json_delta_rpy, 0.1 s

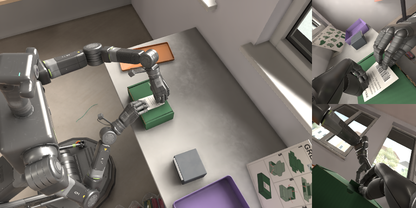R 520 -25 859, 86 28 -43, 41 13 90, 4, tips 15 36 124, 20 56 125, 5 55 124, -12 53 121, -28 53 109. L 604 -20 848, 0 -1 -100, -9 100 -1, 0, tips 17 -41 122, 21 -55 124, 4 -55 123, -12 -54 121, -28 -56 109. Base. Camera 350 -543 1817, 21 45 -87, 91 -41 1

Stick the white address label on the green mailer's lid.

{"right": {"position": {"x": -7.1, "y": -0.2, "z": -0.1}, "grip": 0.18, "thumb": {"thumb_x": -0.5, "thumb_y": -2.1, "thumb_z": -0.2}, "middle": {"middle_x": 0.0, "middle_y": 1.3, "middle_z": 0.5}, "ring": {"ring_x": 0.0, "ring_y": 1.8, "ring_z": 0.5}, "little": {"little_x": -0.5, "little_y": 2.1, "little_z": 0.0}}, "left": {"rotation": {"roll": 0.0, "pitch": -0.1, "yaw": 0.2}, "grip": 0.02}}
